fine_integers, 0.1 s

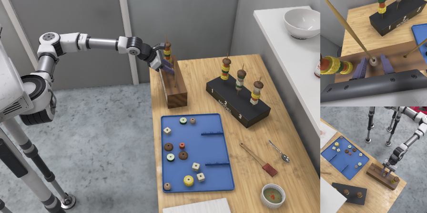R 854 63 128, 65 -28 -71, -39 -92 0, 39. Base. Camera 277 -837 1044, 33 58 -74, 84 -54 -5
85437,6310,12825,27118,-5571,11217,3936,0,0,0

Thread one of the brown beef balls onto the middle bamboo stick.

85287,6478,14824,27103,-5551,11225,3936,11,5,0
